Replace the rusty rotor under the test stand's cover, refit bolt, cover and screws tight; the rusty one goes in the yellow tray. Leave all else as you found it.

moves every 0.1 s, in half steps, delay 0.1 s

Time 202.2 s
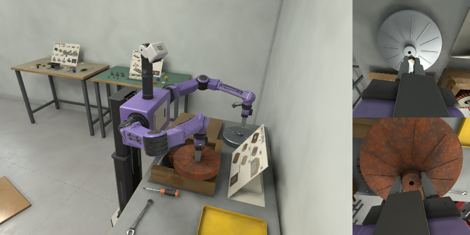C528 R535696496499600501500501400048e481629432 L628706611500600500462500407016e550638642

R525486412e460516474
R526484413e464514479
R528484412e467512482
R528484412e468510483
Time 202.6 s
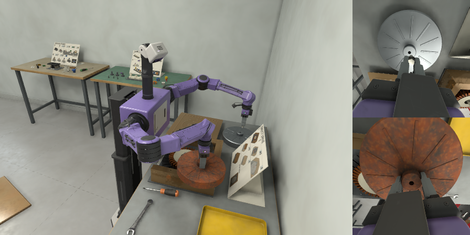C528 R539696484499600501500501400048e477632429 L628706611500600500462500407016e550638642

R527484411e474510486
R526484413e475508488
R526484413e481508491
R526482413e485508492
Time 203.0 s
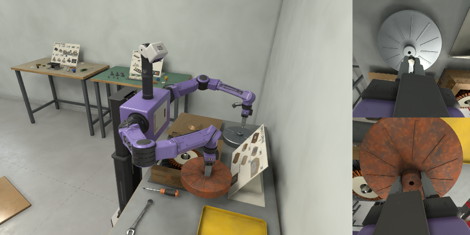C528 R545696468499600501500501400048e472635426 L628706611500600500462500407016e550638642

R526482413e489508494
R526482413e490506495
R525484412e494506497
R526484413e500502500
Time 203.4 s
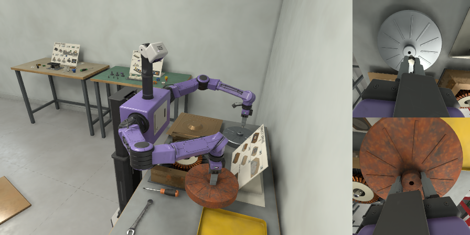C528 R549696455499600501500501400048e471637425 L628706611500600500462500407016e550638642

R526484413
R526484416499502499500
R526486416
R526486416
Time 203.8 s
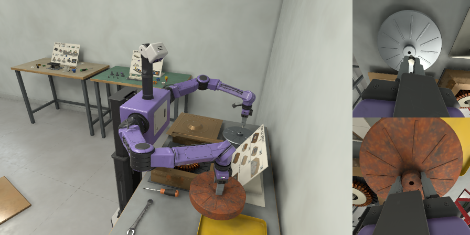C528 R554697441499600501500501400048e471638425 L628706611500600500462501407016e550638642

R526488416
R526492416
R526494416
R526496419
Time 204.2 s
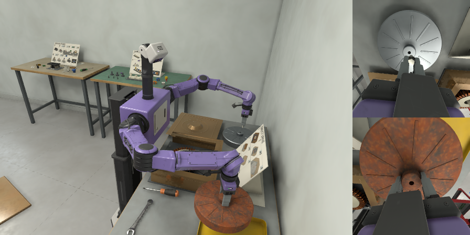C528 R558699427499600501500501400048e474639426 L628706611500600500462501407016e550638642

R525496423
R523498430e538520514
R520496439e538522514
R516494447e536518516
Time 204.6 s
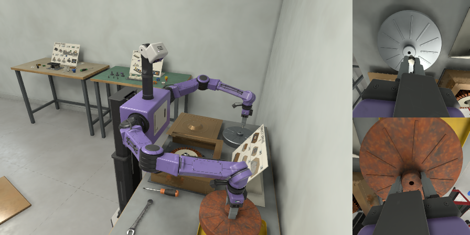C528 R563701414500600501500501400048e479641428 L628706611500600501462501407016e550638642

R513492455e535510517
R511490465e532506517
R508486476e526506514
R505484485e521502511
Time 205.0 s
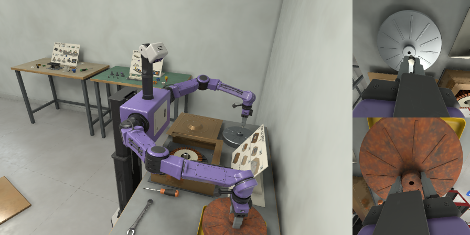C528 R565704406499600501500501400048e484645430 L628706611500600501462501407016e550638642

Re511500506
Re506496503
hold
hold
